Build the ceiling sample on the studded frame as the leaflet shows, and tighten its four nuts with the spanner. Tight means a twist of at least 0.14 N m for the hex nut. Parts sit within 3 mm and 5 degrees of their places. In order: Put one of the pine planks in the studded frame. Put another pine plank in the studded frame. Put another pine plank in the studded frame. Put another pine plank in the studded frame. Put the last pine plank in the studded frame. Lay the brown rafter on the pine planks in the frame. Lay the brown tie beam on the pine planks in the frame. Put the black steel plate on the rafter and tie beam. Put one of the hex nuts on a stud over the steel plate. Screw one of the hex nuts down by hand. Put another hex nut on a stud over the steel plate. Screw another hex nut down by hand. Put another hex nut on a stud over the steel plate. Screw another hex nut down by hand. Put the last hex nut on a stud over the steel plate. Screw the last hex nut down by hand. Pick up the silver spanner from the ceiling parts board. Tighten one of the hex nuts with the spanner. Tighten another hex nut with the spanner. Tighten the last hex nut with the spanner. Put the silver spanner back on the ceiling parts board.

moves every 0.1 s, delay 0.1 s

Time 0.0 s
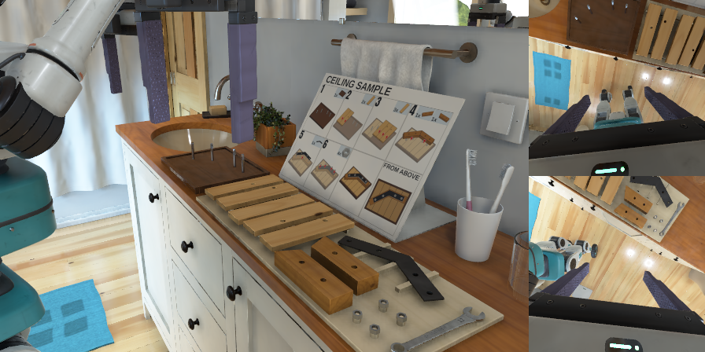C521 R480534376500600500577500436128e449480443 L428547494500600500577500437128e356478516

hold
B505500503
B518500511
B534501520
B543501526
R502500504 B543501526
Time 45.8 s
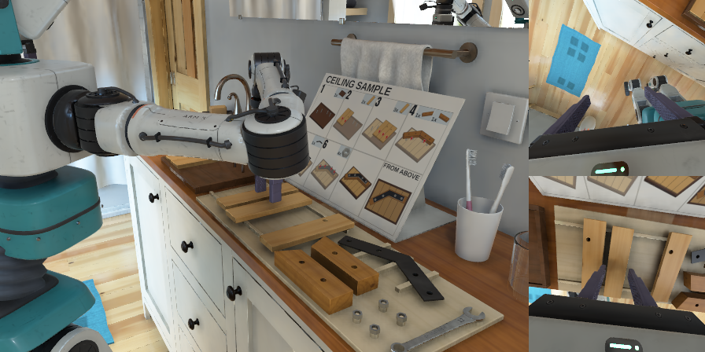C521 R500599472500600500549500413053e503545398 L337557544500600500591500458128e268516529

R500510500
R500506500
hold
hold
R500500500500500500460
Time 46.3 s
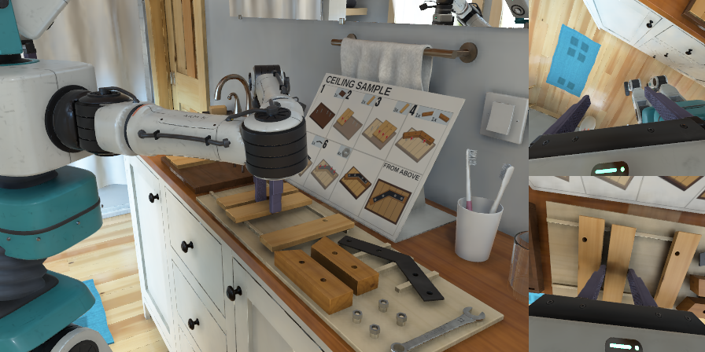C521 R500603472500600500549500413053e503545397 L337557544500600500591500458128e268516529

R500500500500500500460
R500500500500500500460
R500500500500500500490
R500500500500500500490
R500500500500500500490
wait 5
R500490500
R499478501
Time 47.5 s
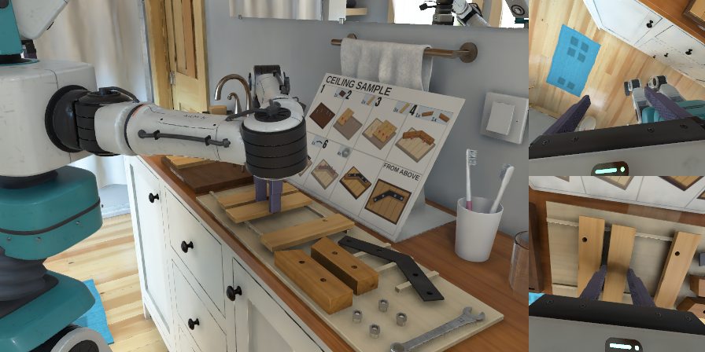C521 R500601472500600500549500413049e503545398 L337557544500600500591500458128e268516529

R497468506
R494464512
R486473525
R479486537e514494547
R477495544e512493550
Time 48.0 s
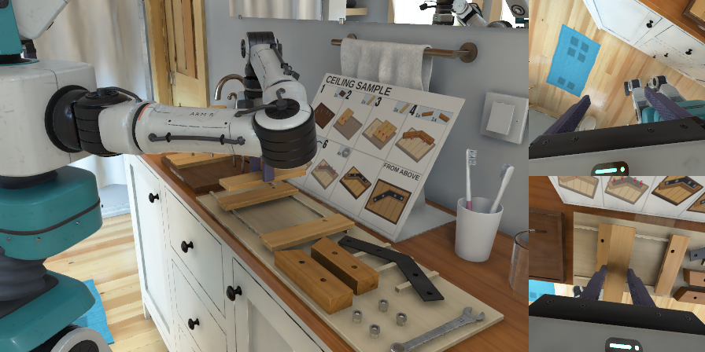C521 R494587483500600500549500413049e509543413 L337557544500600500591500458128e268516529

R476499545e508494551
R475500545e504494551
R476500545
R476500545
R475500544
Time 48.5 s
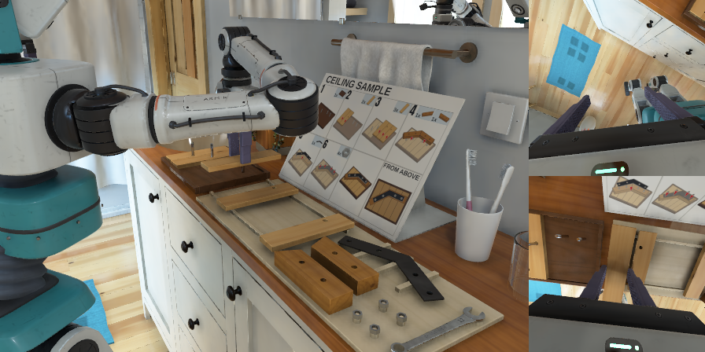C521 R481587508500600499549500413049e510540442 L337557544500600500591500458128e268516529

R475500544
R476500544
R476500545
R476501544501499500500
R477501541e479495538
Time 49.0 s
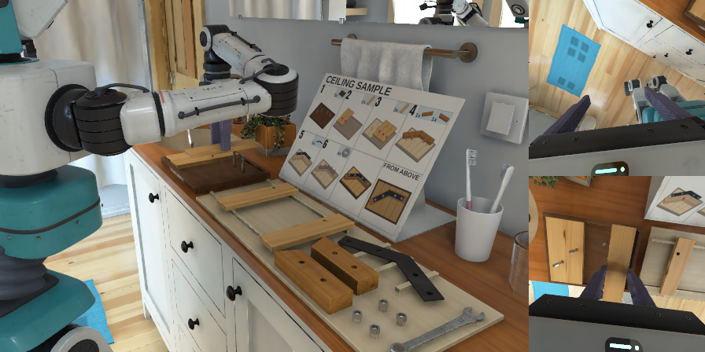C521 R467587532500600499550499413049e502538469 L337557544500600500591500458128e268516529

R481501536e480494531
R487505525
R493509514
R498506506
R500502501
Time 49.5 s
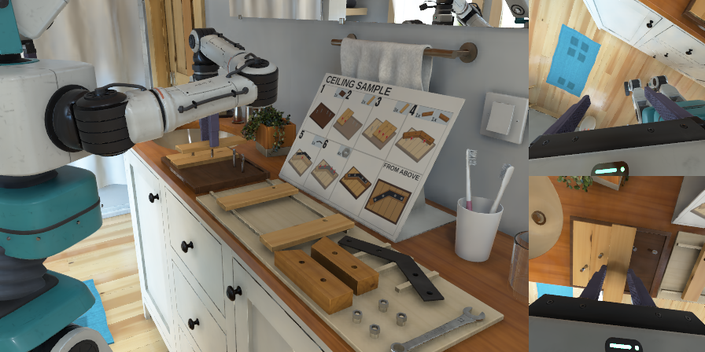C521 R461589544500600500550500413049e495538479 L337557544500600500591500458128e268516529

hold
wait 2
R500501501
R500502501
R500504500
R500505500
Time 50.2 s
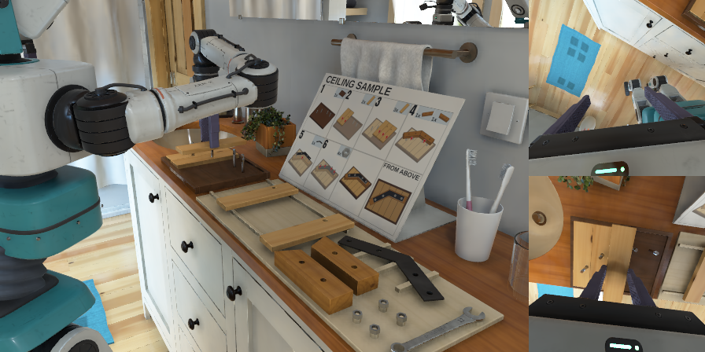C521 R461590544500600500550500413049e495539479 L337557544500600500591500458128e268516529

R500506500
R500505500
R500505500
R500505500
R500506500
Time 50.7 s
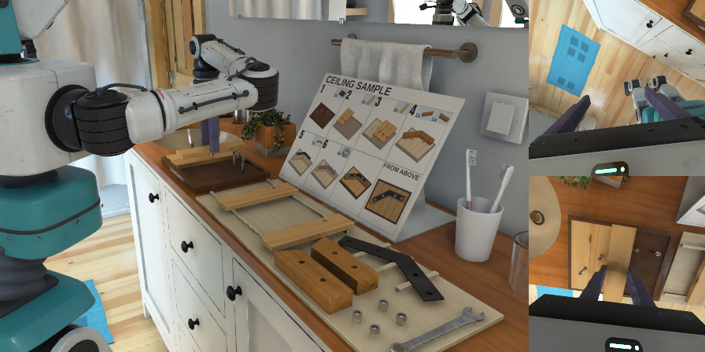C521 R461593544500600500550500413049e495540479 L337557544500600500591500458128e268516529

R500506500
R500505500
R500504500
R500505499499500500500
R500505499499500501500
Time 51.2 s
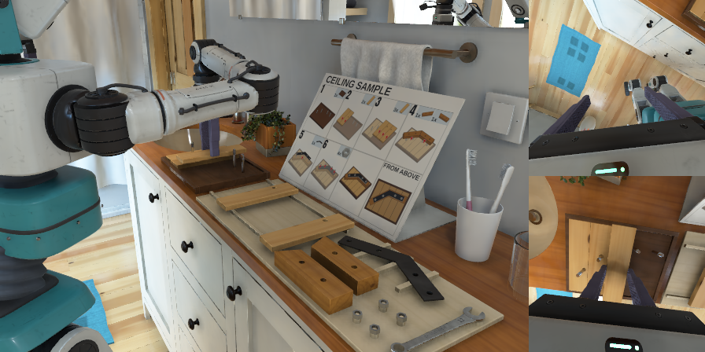C521 R461596544500600500550500413049e495542479 L337557544500600500591500458128e268516529

R499504500
R499504500
R500505500
R500505499500500501500
R500505499
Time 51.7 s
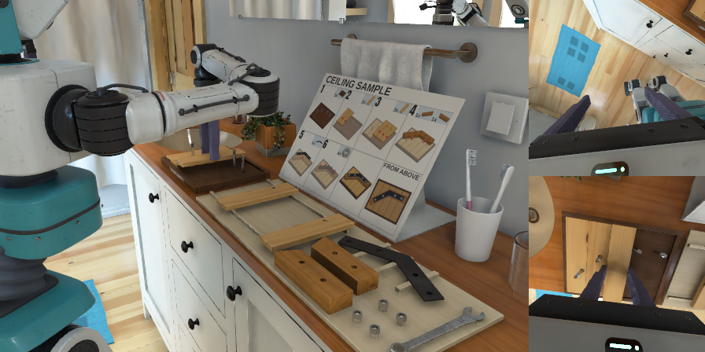C521 R461599544499600499550500413049e496543479 L337557544500600500591500458128e268516529

R500505500
R500505500
R500505500
R500503501
R501501502
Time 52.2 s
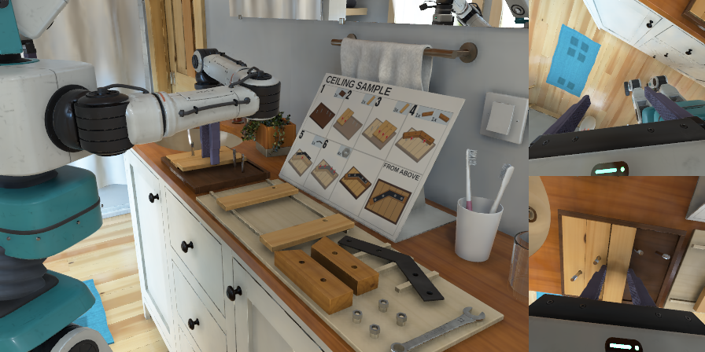C521 R461602544498600499550500413049e496545478 L337557544500600500591500458128e268516529

R501501502500500499500
R500502501
R500502501501500499500
R500501500501500499500
hold
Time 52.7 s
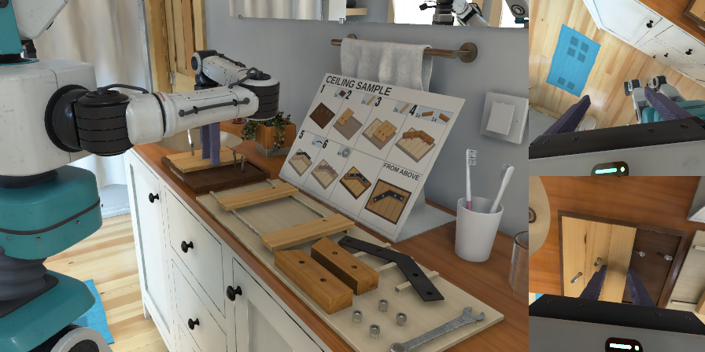C521 R461603545499600500550500413049e496545479 L337557544500600500591500458128e268516529

hold
R500500500500500500510
R500500500500500500508
hold
hold
hold
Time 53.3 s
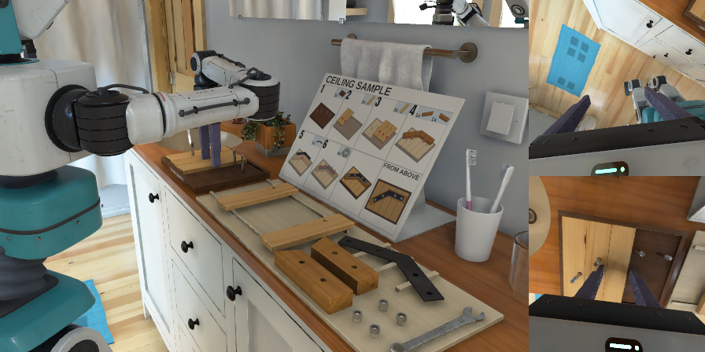C521 R461603545500600500550500413057e496545479 L337557544500600500591500458128e268516529

hold
R500499500
R500491500
R500480499
R501470497
R505466492e503482494
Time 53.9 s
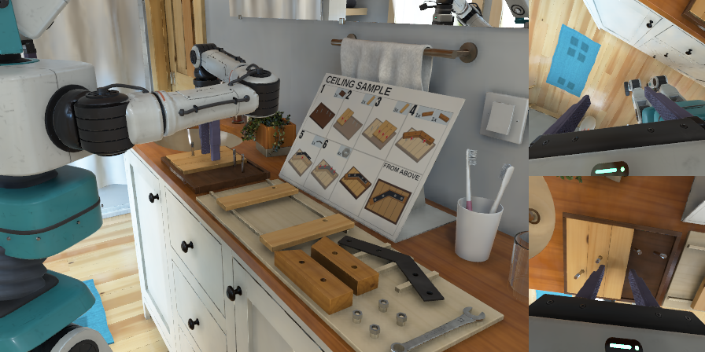C521 R461595544500600500550500414057e496541479 L337557544500600500591500458128e268516529

R514478478
R521492464
R525499458
R525500458
R525501458
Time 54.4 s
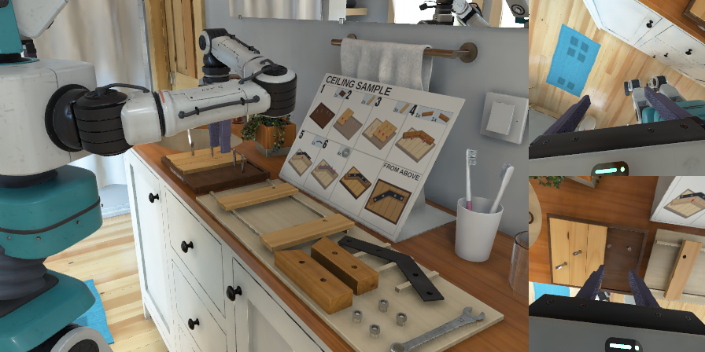C521 R472589526500600501550501413057e505540461 L337557544500600500591499458128e268516529

R525500458
R525500457
R525501458
R525503458
R524505459
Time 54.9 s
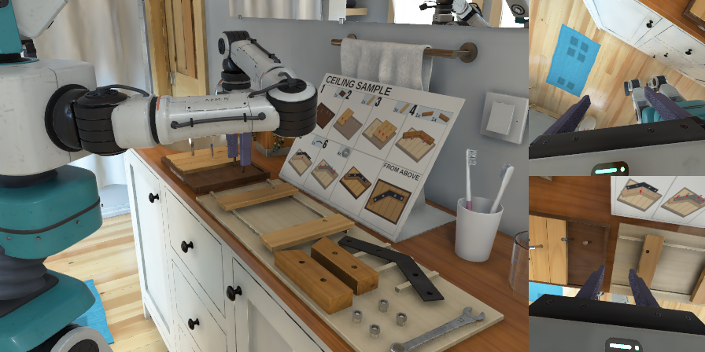C521 R486589502500600501550501414057e511542434 L337557544500600500591499458128e268516529

R521510464
R518515470
R513516479
R508513486
R504507493
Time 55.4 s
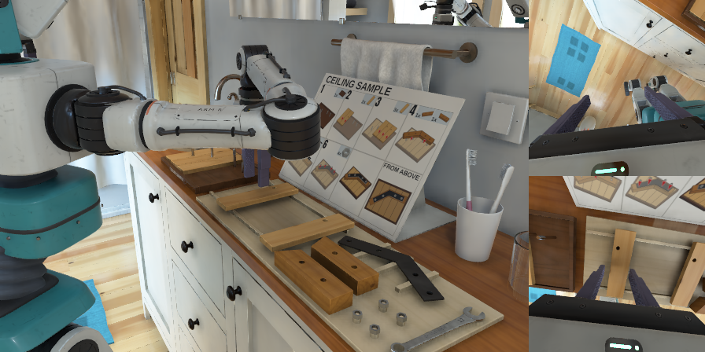C521 R494596488499600500550501414057e509545416 L337557544500600500591500458128e268516529

hold
hold
R500507501
R500514501
R500515500
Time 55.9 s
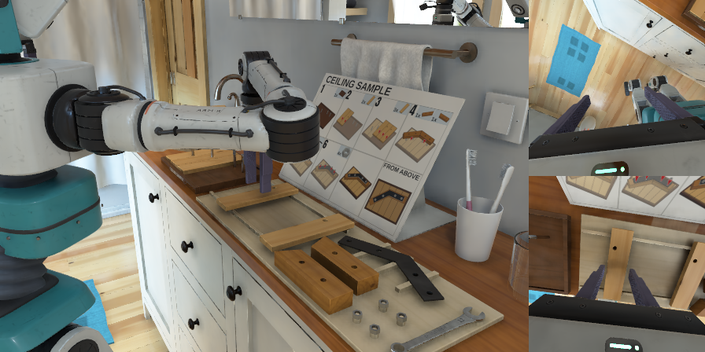C521 R495600487500600500550500413057e509545415 L337557544500600500591500458128e268516529

R500512500
R500506500
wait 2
R500500500500500500460
R500500500500500500460
R500500500500500500460
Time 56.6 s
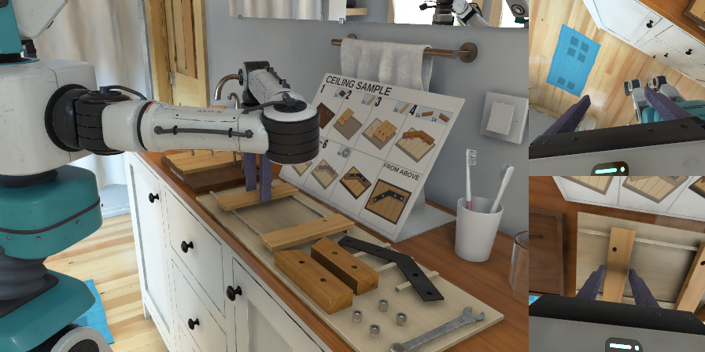C521 R494603487500600500550500414057e509546414 L337557544500600500591500458128e268516529

hold
R500500500500500500490
R500500500500500500490
R500500500500500500490
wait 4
R500491500
R500480501
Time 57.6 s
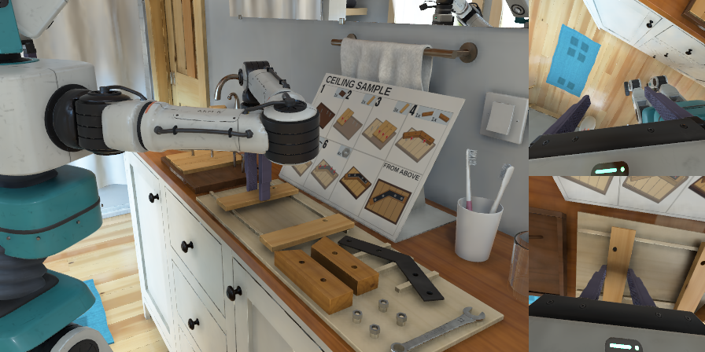C521 R494602487500600500550500414049e509545414 L337557544500600500591500458128e268516529

R499470503
R495466508e503491517 Le501500500
R488473520
R481483533
R478492539
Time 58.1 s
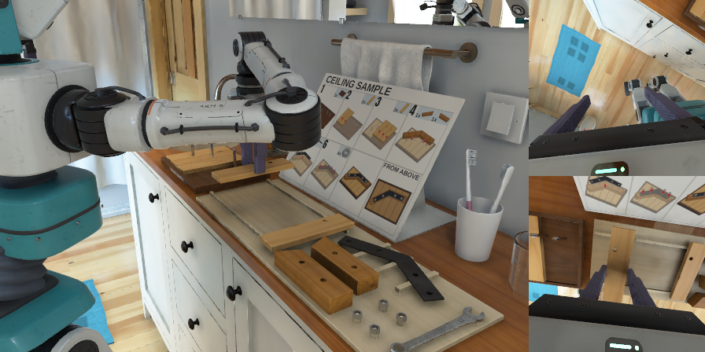C521 R490587496500600500550500414049e511542428 L337557544500600500591500458128e268516529

R476497541
R476500541
R476501541
R476501542
R477500541e487495542
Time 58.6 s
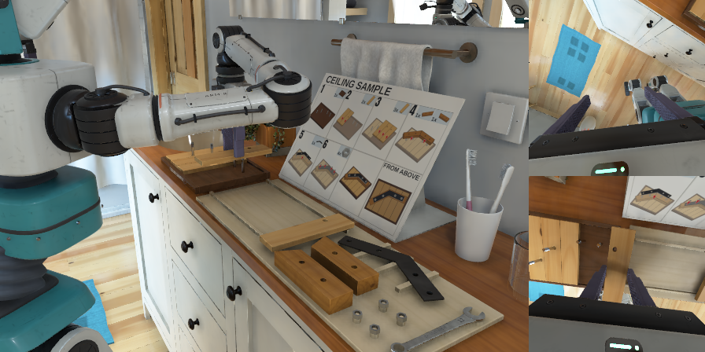C521 R476587519500600499550499413049e508540454 L337557544500600500591500458128e268516529

R479500537e486493536
R482501531
R488505522
R493509512
R498507504
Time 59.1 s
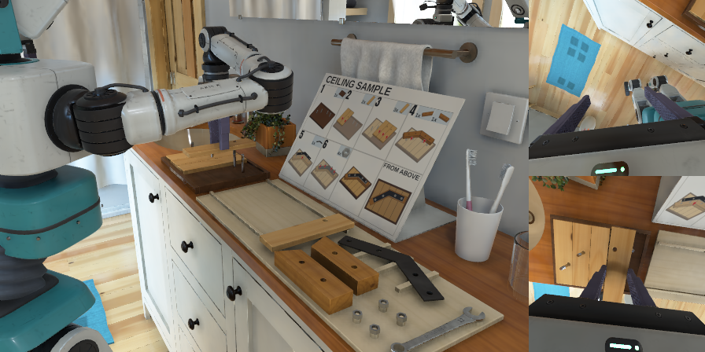C521 R468589534500600500550500413049e502539469 L337557544500600500591500458128e268516529

hold
R500500500
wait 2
R499501500
R499502501
R499504501
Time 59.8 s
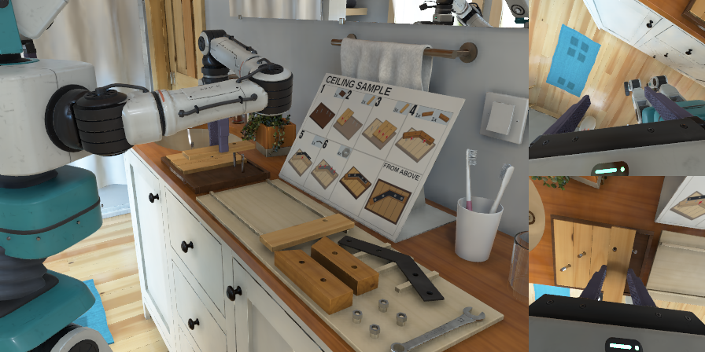C521 R468590534500600500550500414049e502539469 L337557544500600500591500458128e268516529

R500505500
R500505499
R500505500
R500505500
R501506500
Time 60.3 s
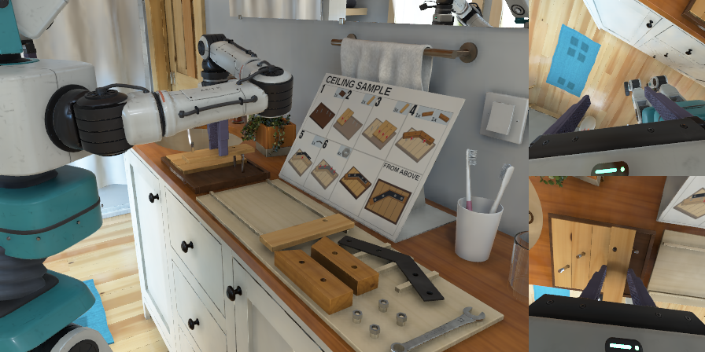C521 R468593534500600500550500414049e502541469 L337557544500600500591500458128e268516529

R501506500
R500505500
R500505500
R500505500
R500505499
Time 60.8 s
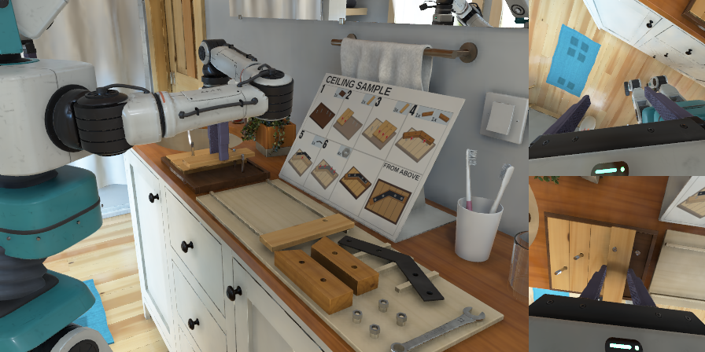C521 R468596534500600500550500414049e502542468 L337557544500600500591500458128e268516529

R500505499499500501500
R500505499
R499505500
R499504500
R500504500500500501500
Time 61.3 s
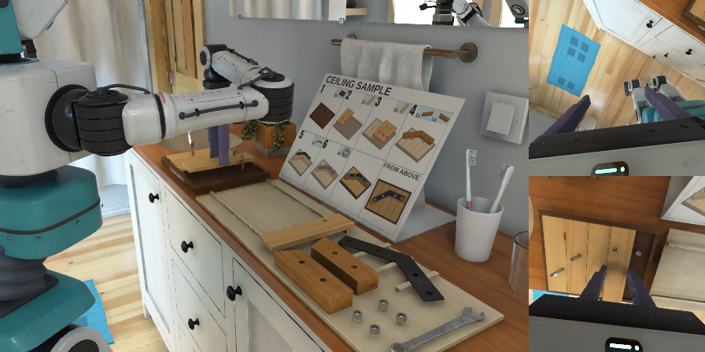C521 R468599534499600499550500413049e502544468 L337557544500600500591500458128e268516529

R500505499
R500505500
R499505500
R499505500
R500503501
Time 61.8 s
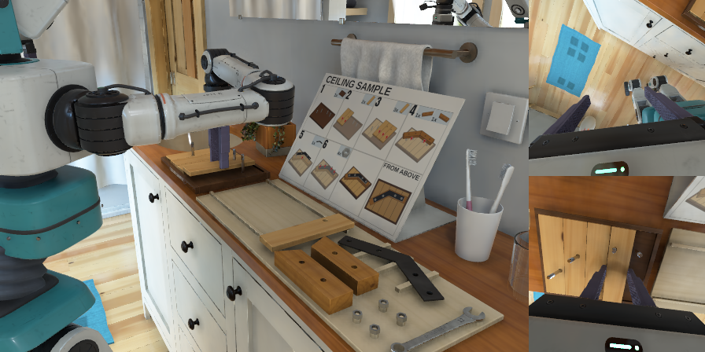C521 R468601534498600499550500413049e502545468 L337557544500600500591500458128e268516529

R501502501
R501501501500500499500
R501501501
R500501500501500499500
R500501500501500499500
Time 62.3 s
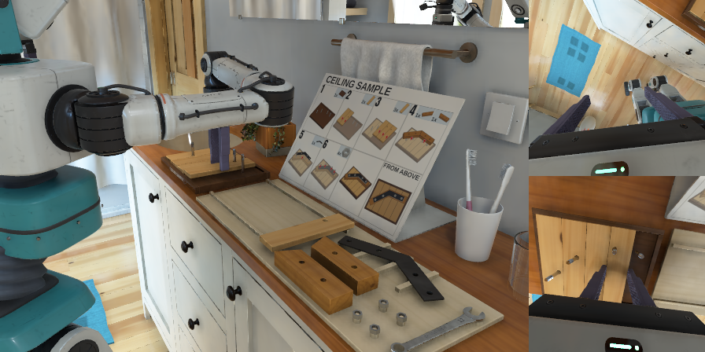C521 R468602534499600499550500413049e502545468 L337557544500600500591500458128e268516529

R500501500
hold
hold
R500500500500500500510
R500500500500500500508
hold
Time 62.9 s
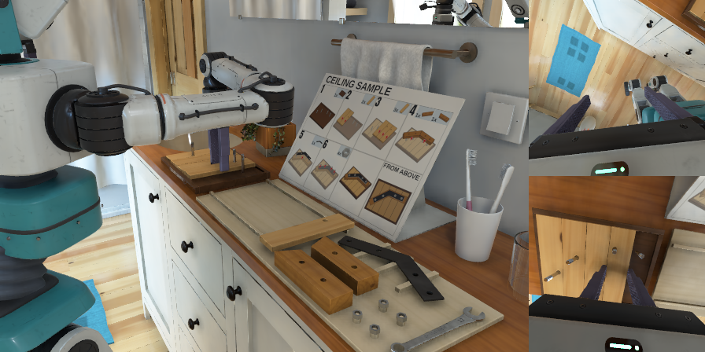C521 R468603534500600500550500413050e502545468 L337557544500600500591500458128e268516529

hold
hold
hold
R500495500
R500485500
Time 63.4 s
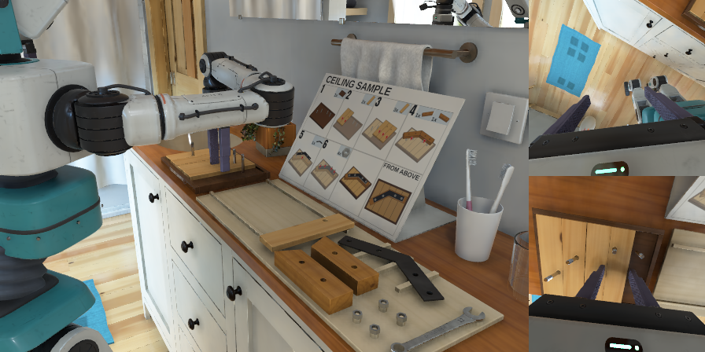C521 R468602534500600500550500413057e502545468 L337557544500600500591500458128e268516529

R501474498
R503467493
R510471483
R519486468e513493470
R524497458e517499456
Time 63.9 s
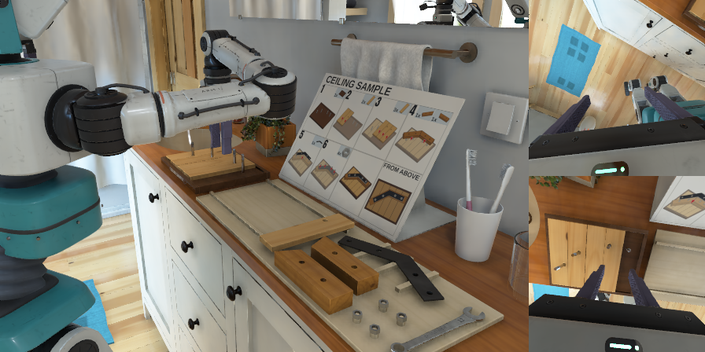C521 R472589526500600500550500413057e505540461 L337557545500600500591499458128e268516529

R526500455e515501452
R525500456e512505451
R525500456e508504451
R526501455
R526500456
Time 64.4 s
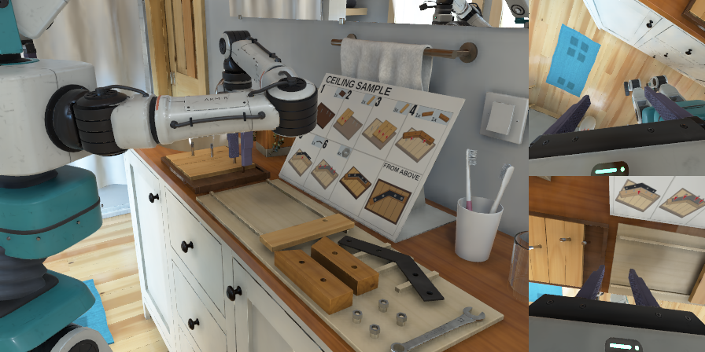C521 R487589502500600501550501414057e511542433 L337557544500600500591499458128e268516529

R525500456
R525500456
R525500456
R525500456
R525500456
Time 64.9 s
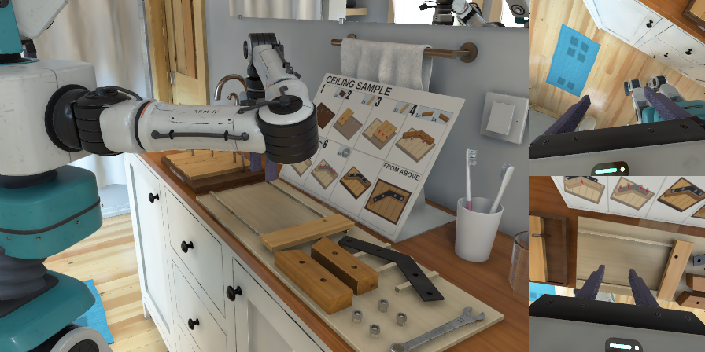C521 R500589477500600501550501414057e506544405 L337557544500600500591499458128e268516529

R525500456
R526501456
R526503457499501499500e480505466
R524507459e480505470
R520513464e480502474
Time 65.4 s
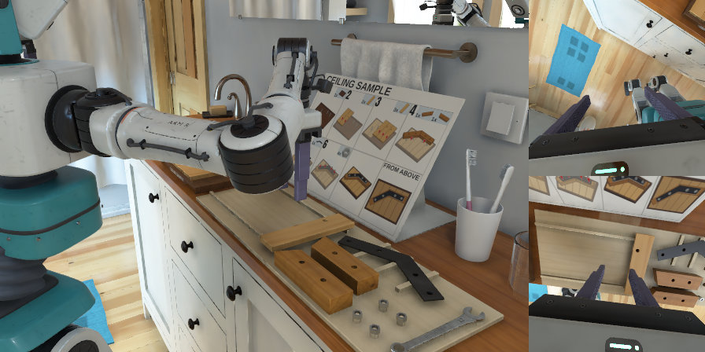C521 R514590453500600500550500413057e494546384 L337557544500600500591500458128e268516529

R516516472e482497479
R511515481e487495486
R506511489
hold
hold
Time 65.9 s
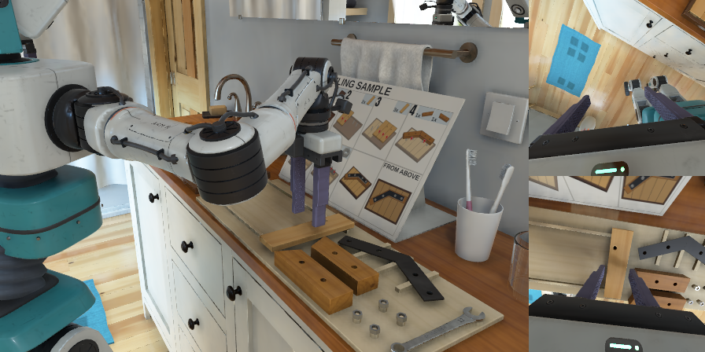C521 R519597444500600500550500413057e488545377 L337557544500600500591500458128e268516529

R500500501
hold
R500500500
R500501500
R500507500
R500513500
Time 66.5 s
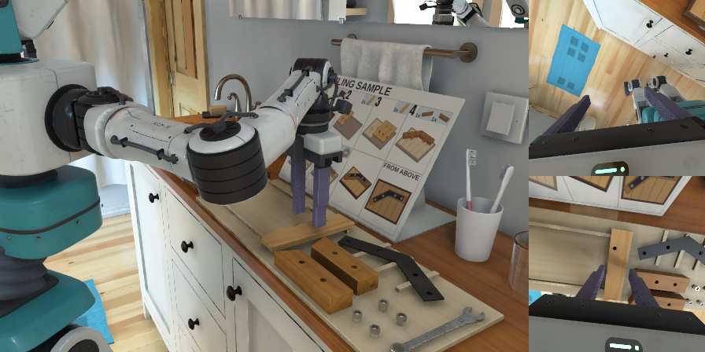C521 R519598444500600500550500413057e488544377 L337557544500600500591500458128e268516529

R500514500
R500512500
hold
R500502500
hold
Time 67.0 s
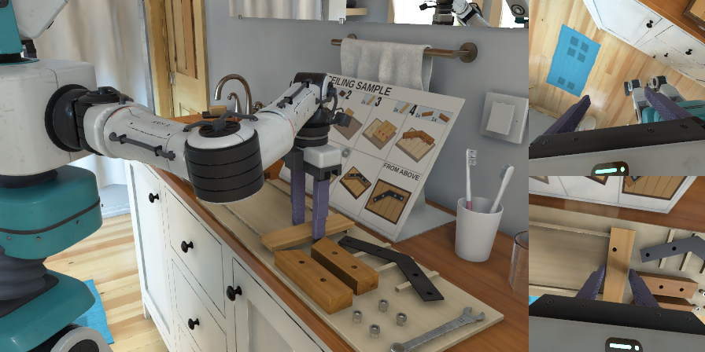C521 R519603444500600500550500413057e487544377 L337557544500600500591500458128e268516529

R500500499500500500460
R500500499500500500460
R500500500500500500460
hold
R500500500500500500490
R500500500500500500490
